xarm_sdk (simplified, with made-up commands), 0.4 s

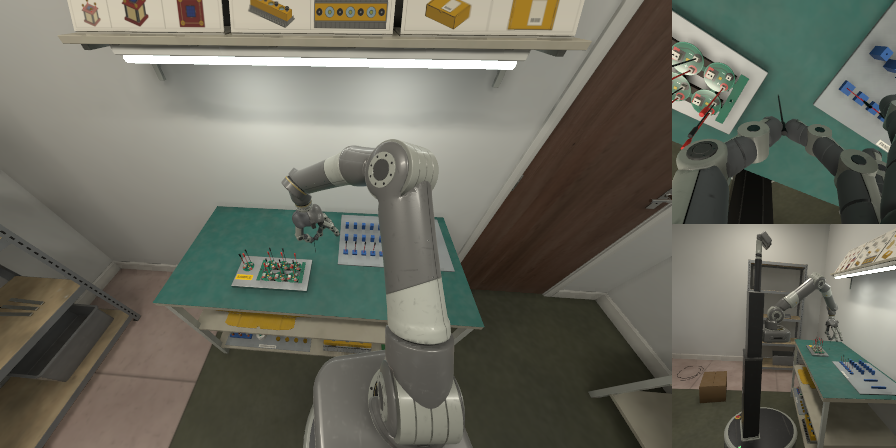R 631 165 197, 3 -11 -99, 34 -93 11, 0, tips 0 -13 175, 30 97 176, 0 10 177, -30 94 176. Base. Head -7 46. Camera 20 147 897, 69 -9 -72, -12 -99 0
arm.set_servo_cartesian([630.9, 164.9, 196.8, 173.6, 0.3, 20.3])
arm.set_gripper_position(2)
arm.move_thumb(0.0, -13.2, 175.3)
arm.move_index(30.3, 97.1, 175.7)
arm.move_middle(0.0, 10.4, 177.5)
arm.move_ring(-30.3, 94.3, 176.2)
base.move(0.0, 0.0, 0.0)
head.move(-7.1, 45.8)

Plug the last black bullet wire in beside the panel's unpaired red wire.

arm.set_servo_cartesian([614.3, 238.4, 173.7, 173.9, -0.1, 7.9])
arm.set_gripper_position(0)
arm.move_thumb(0.0, -3.9, 171.5)
arm.move_index(30.3, 96.7, 175.9)
arm.move_middle(0.0, -5.4, 170.0)
arm.move_ring(-30.3, 94.1, 176.2)
